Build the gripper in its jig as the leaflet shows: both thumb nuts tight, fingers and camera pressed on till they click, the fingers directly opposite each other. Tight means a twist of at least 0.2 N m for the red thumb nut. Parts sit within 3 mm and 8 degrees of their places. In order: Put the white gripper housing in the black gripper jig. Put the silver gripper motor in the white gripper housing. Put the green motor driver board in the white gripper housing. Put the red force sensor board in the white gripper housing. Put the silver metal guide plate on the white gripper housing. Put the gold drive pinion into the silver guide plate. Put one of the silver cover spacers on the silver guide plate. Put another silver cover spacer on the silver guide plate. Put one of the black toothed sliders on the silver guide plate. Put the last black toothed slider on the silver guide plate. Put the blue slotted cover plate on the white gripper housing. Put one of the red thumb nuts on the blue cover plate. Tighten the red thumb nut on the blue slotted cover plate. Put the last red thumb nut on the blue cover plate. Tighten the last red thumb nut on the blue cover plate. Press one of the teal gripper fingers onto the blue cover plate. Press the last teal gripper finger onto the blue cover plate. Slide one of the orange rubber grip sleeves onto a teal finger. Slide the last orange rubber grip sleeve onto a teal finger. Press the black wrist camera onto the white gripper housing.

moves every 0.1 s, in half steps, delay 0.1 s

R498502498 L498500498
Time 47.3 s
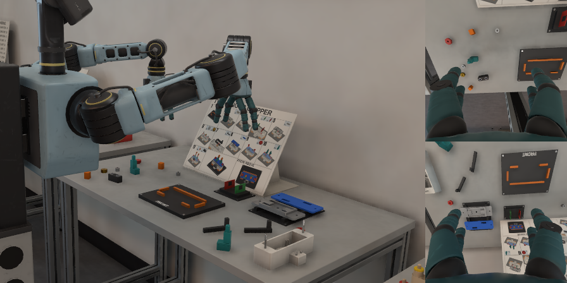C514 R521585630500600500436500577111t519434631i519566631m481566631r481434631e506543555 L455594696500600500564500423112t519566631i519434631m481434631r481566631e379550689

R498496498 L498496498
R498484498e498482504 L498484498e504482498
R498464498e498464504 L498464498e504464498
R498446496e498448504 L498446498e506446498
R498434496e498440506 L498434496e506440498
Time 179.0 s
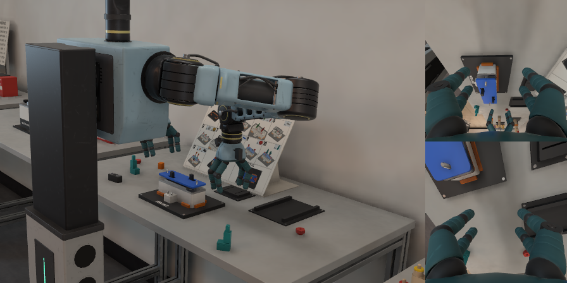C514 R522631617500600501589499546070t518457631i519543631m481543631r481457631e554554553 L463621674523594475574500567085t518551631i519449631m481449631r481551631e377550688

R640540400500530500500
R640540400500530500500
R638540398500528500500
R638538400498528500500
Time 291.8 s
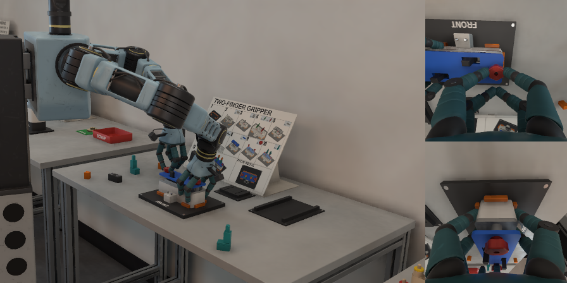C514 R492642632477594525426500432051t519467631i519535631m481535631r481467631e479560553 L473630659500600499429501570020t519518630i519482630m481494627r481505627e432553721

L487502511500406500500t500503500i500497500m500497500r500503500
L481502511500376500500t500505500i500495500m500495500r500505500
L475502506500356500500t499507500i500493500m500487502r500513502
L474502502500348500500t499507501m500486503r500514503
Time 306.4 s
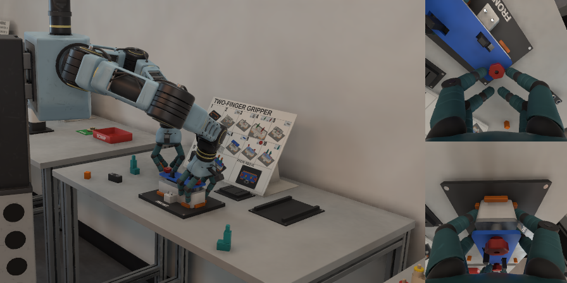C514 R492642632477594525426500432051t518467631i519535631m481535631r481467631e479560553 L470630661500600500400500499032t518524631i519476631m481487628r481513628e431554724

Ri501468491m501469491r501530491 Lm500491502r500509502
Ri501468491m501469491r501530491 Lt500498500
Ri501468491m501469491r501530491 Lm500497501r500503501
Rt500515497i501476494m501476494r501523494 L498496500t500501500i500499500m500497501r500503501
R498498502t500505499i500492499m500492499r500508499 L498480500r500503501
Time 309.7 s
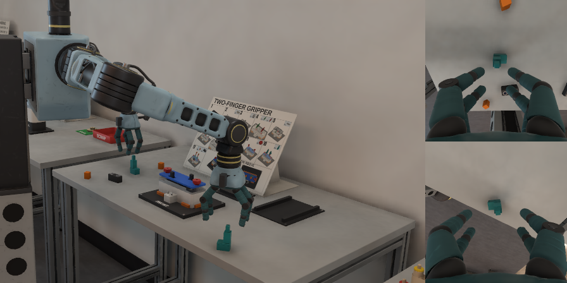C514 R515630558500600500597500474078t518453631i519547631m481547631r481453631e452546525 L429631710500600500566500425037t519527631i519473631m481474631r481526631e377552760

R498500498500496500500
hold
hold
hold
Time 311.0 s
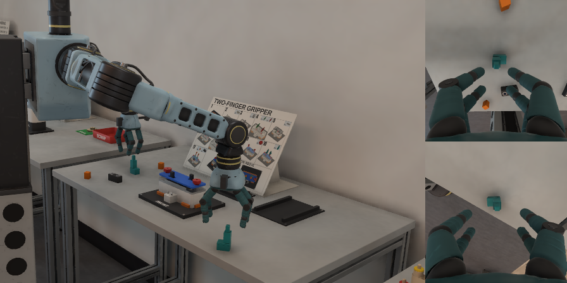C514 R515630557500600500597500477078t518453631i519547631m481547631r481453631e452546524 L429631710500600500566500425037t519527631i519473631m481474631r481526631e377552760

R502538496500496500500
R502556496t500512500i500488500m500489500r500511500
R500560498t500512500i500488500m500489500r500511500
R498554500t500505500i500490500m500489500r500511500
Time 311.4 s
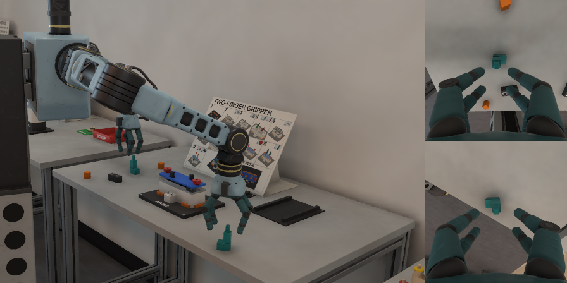C514 R516636556500600500598500478054t519466631i519536631m481536631r481463631e454547525 L429631710500600500566500425037t519527631i519473631m481474631r481526631e377552760

R498542500t500505500i500495500m500495500r500505500
R498526500t500503500i500496500m500495500r500505500
Rt500506498i500493498m500493498r500507498
R498506500t500501500i500499500m500498500r500501500
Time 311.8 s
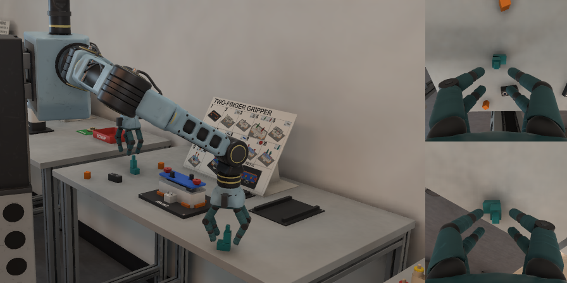C514 R516642556500600500598500479037t519473631i519528631m481527631r481472631e457549527 L429631710500600500566500425037t519527631i519473631m481474631r481526631e377552760

Ri500499500m500499500r500501500
hold
hold
R498500500500498498500t500506500i500494500m500494500r500506500
Rt500512500i500488500m500488500r500512500
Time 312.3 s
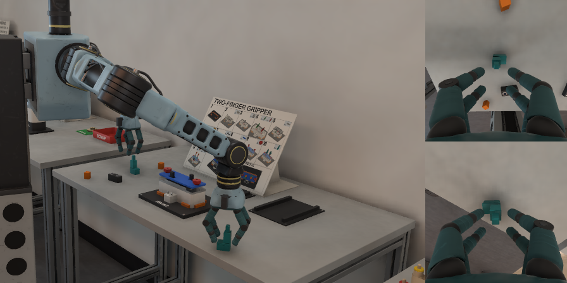C514 R516643556500600500598500479035t519474631i519526631m481526631r481474631e457549527 L429631710500600500566500425037t519527631i519473631m481474631r481526631e377552760

Rt500513500i500488500m500488500r500512500
R496500502500498500500t500504499i500494499m500494499r500506499
Rt500514494i500479491m500479491r500521491
R498498502t500503499i500496499m500496499r500504499
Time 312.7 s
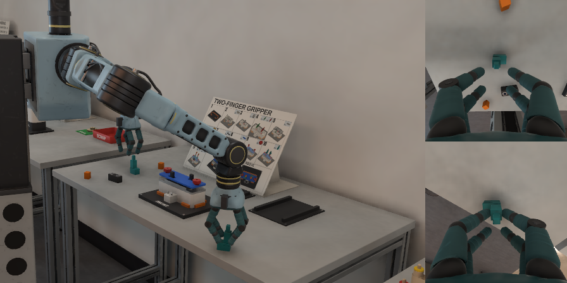C514 R516643556501600500598500480016t519484631i519516631m481515631r481484631e457549527 L429631710500600500566500425037t519527631i519473631m481474631r481526631e377552760

R498484500t500510497i500488496m500489496r500511496
R498468506500504500500t500517493i500477489m500485492r500515492
R499458534500522500500t500521490i500470484m500478487r500522487
R501454570500544500500t500517492i500473486m500483490r500517490
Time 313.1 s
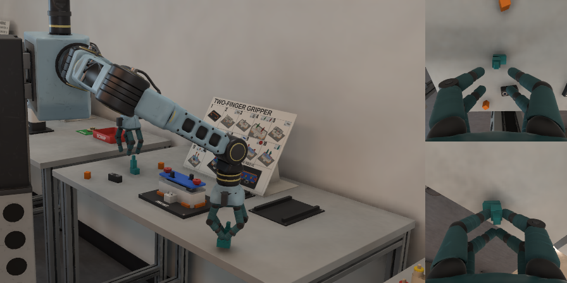C514 R516640557500600500598500479011t519487630i519515631m481505627r481494627e456549527 L429631710500600500566500425037t519527631i519473631m481474631r481526631e377552760

R502456610500568500500t500515493i500475488m500485492r500514492
R498458636500586500500t500514494i500477489m500487493r500512493
R491460652500596500500t500513495i500479490m500489494r500511494
R482458657500602500500i500480491m500489495r500510495e561508545
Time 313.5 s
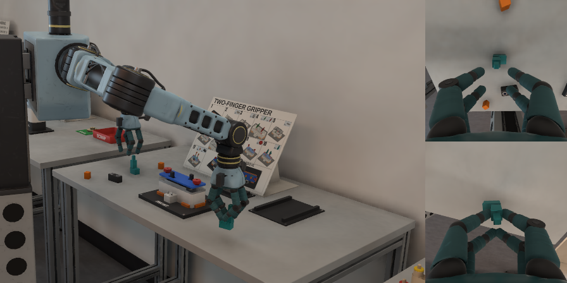C514 R516632576500600500581500441011t519487630i519515631m481505627r481494627e461550530 L429631710500600500566500425037t519527631i519473631m481474631r481526631e377552760

R470460656500604500500t500512495m500490495e562504551
R462458654500606498500i500481492r500509496
R453460651500606498500t500511496m500491496
R445460646502606500500i500482492r500508496
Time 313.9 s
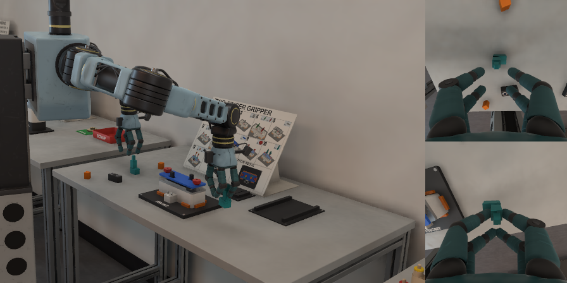C514 R511626600501600499537499407011t519487630i519515631m481506628r481494628e470550538 L429631710500600500566500425037t519527631i519473631m481474631r481526631e377552760

R435460642502606500500m500492496
R428460635502606500500t500510496i500483493r500507497
R420460630502606500500i500484493m500493497e552500576
R414460624502606500500m500494497r500506497e550500582
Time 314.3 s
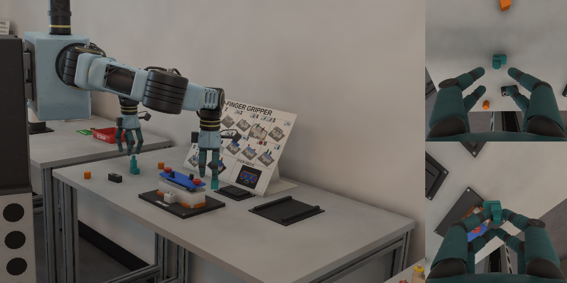C514 R500619621501600500482500402012t519487630i519515631m481506628r481494628e479552549 L429631710500600500566500425037t519527631i519473631m481474631r481526631e377552760

R409460616502604500500t500509497i500485494e546496584
R408466603500600500500
R426488577500578500500
R448510548500552500500
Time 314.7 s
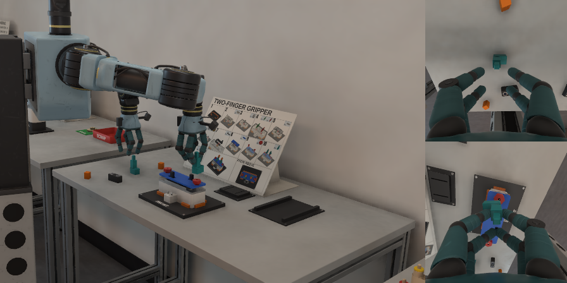C514 R486614638501600499435500424012t519486631i519515631m481506628r481494628e485552562 L429631711500600500566500425037t519527631i519473631m481474631r481526631e377552760

R472520524502528502500m500495498r500505498
Rt500509497i500486495
Rm500496498r500504498
Rt500508497i500487495
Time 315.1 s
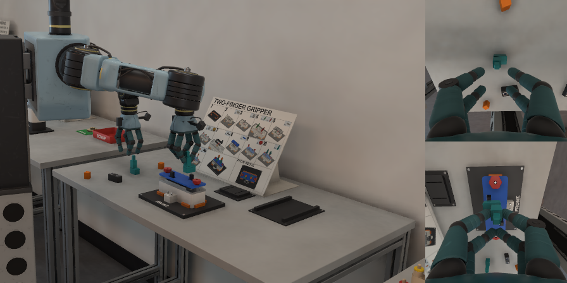C514 R483616641500600500426500433012t519486631i519515631m481506628r481494628e486553565 L429631711500600500566500425037t519527631i519473631m481474631r481526631e377552760

hold
Rt500507498i500488496m500497499r500503499
hold
hold
Ri500489496m500498499r500502499
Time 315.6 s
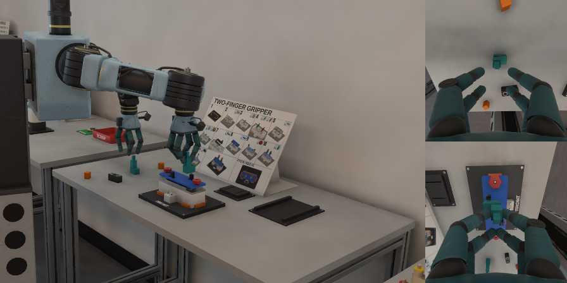C514 R483616641500600500426500433012t519486631i519515631m481506628r481493628e486553565 L429631711500600500566500425037t519527631i519473631m481474631r481526631e377552760

R500502496t500506497i500490496m500499499r500501499
Rt500505498i500491497m500500499r500499500
Rt500504498i500492497m500501500
R498502498t500506498i500489496m500498500r500502500
Rt500508497i500486494m500495498r500505498
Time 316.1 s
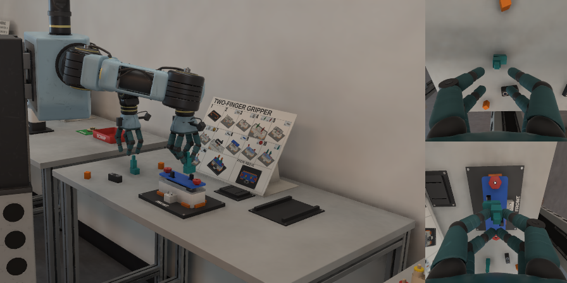C514 R483616641500600500426500433013t519486631i519515631m481507628r481492628e486553565 L429631711500600500566500425037t519527631i519473631m481474631r481526631e377552760

Rt500510496i500484493m500493497r500507497
Ri500485494
R498504500t500509497i500487495m500495498r500505498
R500506502498500502500m500496498
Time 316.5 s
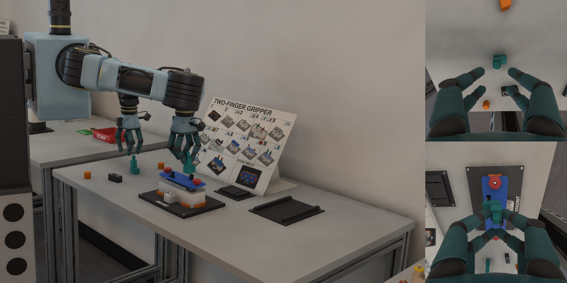C514 R483616641500600500426500433012t519486631i519515631m481506628r481494628e486553565 L429631711500600500566500425037t519527631i519473631m481474631r481526631e377552760

R502510502496500502500
R502512502
R500516500
R498516500t500508497i500488495m500497498r500503498
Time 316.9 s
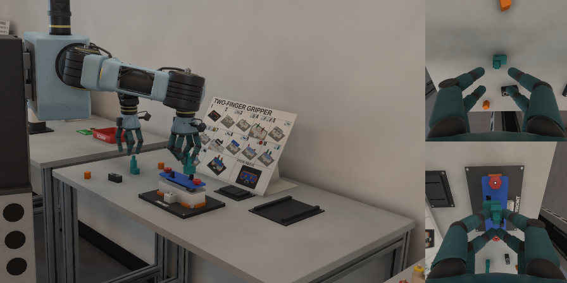C514 R484618641499600498426498433012t519486631i519515631m481506628r481494628e486554566 L429631711500600500566500425037t519527631i519473631m481474631r481526631e377552760

R498516498m500497499r500503499
R498516498t500507498
R498518498t500508497
R498518498
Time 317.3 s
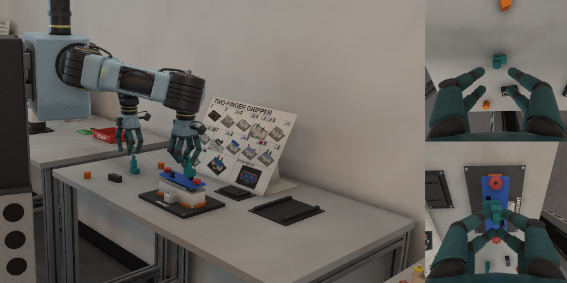C514 R484620641499600498426498433012t519486631i519515631m481506628r481493628e486555567 L429631711500600500566500425037t519527631i519473631m481474631r481526631e377552760

R498514500
hold
R498504500t500507498i500489496m500497499r500502499
hold
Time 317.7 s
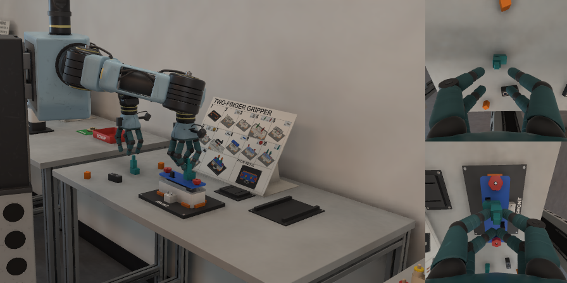C514 R484622641499600498426498433012t519486631i519515631m481506628r481493628e486556567 L429631711500600500566500425037t519527631i519473631m481474631r481526631e377552760

Rr500503499
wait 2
Rt500505498i500490496m500499499r500501499
R500502498
R500502496i500491497m500500499r500500499
Rt500506498i500490496m500499499r500501499
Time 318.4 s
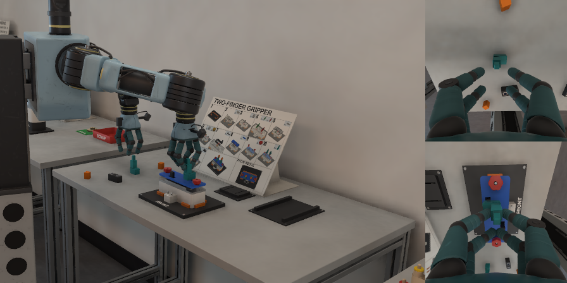C514 R484622641499600498426498433012t519486631i519515631m481507628r481493628e486556567 L429631711500600500566500425037t519527631i519473631m481474631r481526631e377552760

Rt500508497i500487495m500495498r500505498
Rt500509496i500484493m500493497r500507497
Rt500510496i500483493m500493497r500507497
hold
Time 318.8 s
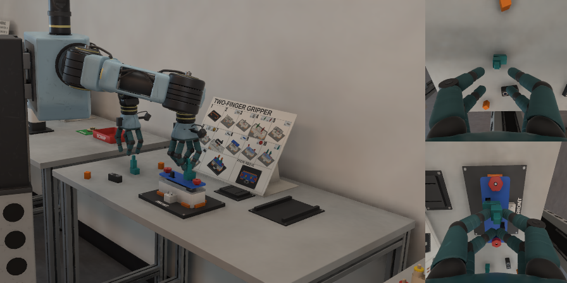C514 R484622641499600498426498433012t519487630i519515631m481506628r481494628e486556566 L429631711500600500566500425037t519527631i519473631m481474631r481526631e377552760

Rm500493497r500507497
R500504500t500517492i500472485m500483490r500517490
R500510500t500526486i500461474m500471480r500529480
R498516500t500527485i500460472m500470478r500530478
R498520498i500460471m500471478
R500520498t500525486i500460472
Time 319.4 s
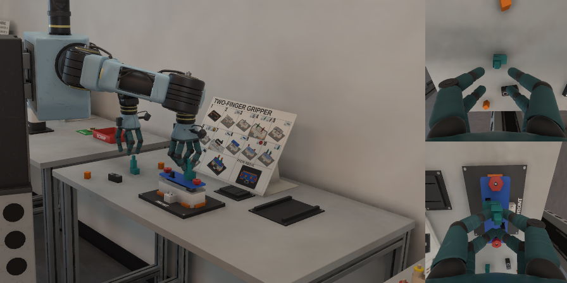C514 R484623641500600498426498433010t519488629i519515631m481505627r481495627e486556567 L429631711500600500566500425037t519527631i519473631m481474631r481526631e377552760

hold
Rt500525486i500459470m500470477r500530477
hold
Rt500527485i500458470m500469476r500531476
